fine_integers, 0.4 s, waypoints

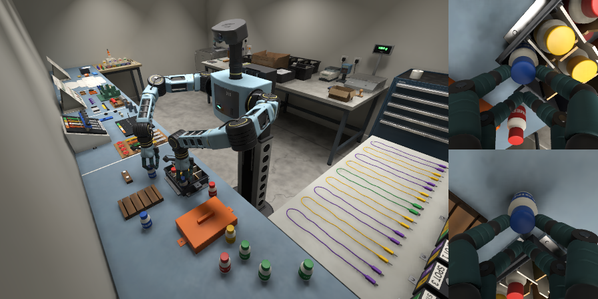R 519 -125 83, 0 0 -100, -71 -71 0, 23, tips 19 -20 130, 19 19 131, -19 4 131, -19 -6 131. L 434 82 94, -1 0 -100, -71 -71 0, 23, tips 19 19 130, 19 -20 131, -19 -5 130, -19 6 130. Base. Camera 723 778 768, -49 -65 -57, -79 62 -3
51910,-12517,8267,-28983,11999,24,2328,1873,-2040,13028,1857,1908,13060,-1857,445,13120,-1857,-631,13122,43422,8197,9381,29032,-12000,-118,2294,1857,1941,13045,1857,-1973,13062,-1857,-536,13024,-1857,571,13003,0,0,0

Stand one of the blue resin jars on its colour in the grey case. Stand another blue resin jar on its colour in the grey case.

51898,-12510,8288,-28993,12004,16,830,1873,-1082,12734,1857,433,12521,-1857,-1228,12247,-1857,1058,12253,43423,8198,8714,29019,-11994,-72,830,1857,996,12714,1857,-300,12464,-1857,814,12314,-1857,-804,12294,9,-3,-1
